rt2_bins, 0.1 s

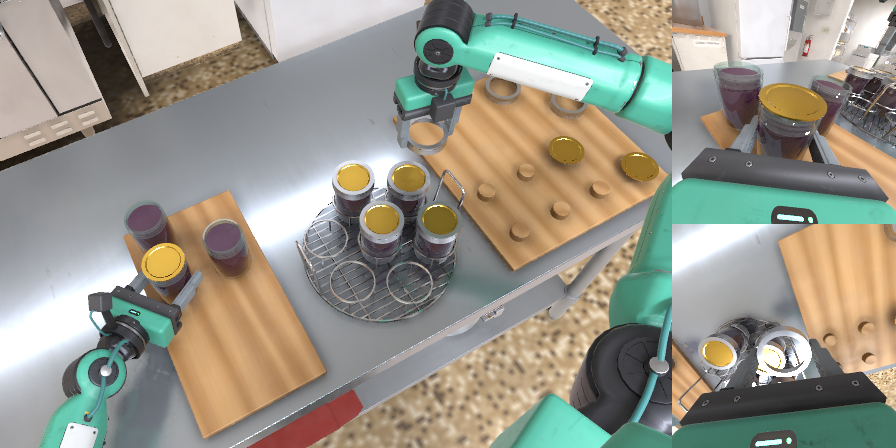R 494 -516 161, 0 0 -100, -51 -86 0, 73. L 676 -89 55, 33 -91 -24, -94 -34 0, 65. Base. Camera 194 31 882, 35 -38 -86, -75 -66 -2

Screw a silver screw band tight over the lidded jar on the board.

0 134 147 128 128 128 142 115 128 128 128 128 128 128 139 128 128 128
